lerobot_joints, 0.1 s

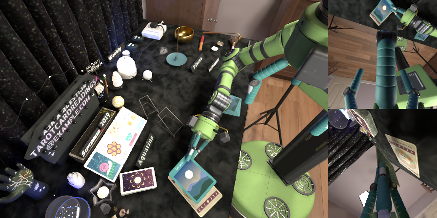R joints 19 41 -39 114 23 -33 118, 556 -97 73, 78 51 -36, -35 -13 -93, 4. L joints 144 -6 -132 42 -24 107 -143, 477 18 456, 0 0 -100, 0 -100 0, 102. Torso joints 651. Camera 733 127 715, -23 -56 -80, -91 40 -2
{"right_j1.pos": 19.2, "right_j2.pos": 41.4, "right_j3.pos": -39.4, "right_j4.pos": 114.1, "right_j5.pos": 23.2, "right_j6.pos": -32.7, "right_j7.pos": 117.5, "right_grip.pos": 4, "left_j1.pos": 143.6, "left_j2.pos": -5.6, "left_j3.pos": -131.7, "left_j4.pos": 41.8, "left_j5.pos": -24.1, "left_j6.pos": 107.2, "left_j7.pos": -143.4, "left_grip.pos": 100, "t1.pos": 651.2}

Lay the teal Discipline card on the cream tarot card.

{"right_j1.pos": 18.9, "right_j2.pos": 39.4, "right_j3.pos": -39.7, "right_j4.pos": 113.4, "right_j5.pos": 21.8, "right_j6.pos": -33.2, "right_j7.pos": 117.3, "right_grip.pos": 0, "left_j1.pos": 143.6, "left_j2.pos": -5.6, "left_j3.pos": -131.7, "left_j4.pos": 41.8, "left_j5.pos": -24.1, "left_j6.pos": 107.2, "left_j7.pos": -143.4, "left_grip.pos": 100, "t1.pos": 651.2}
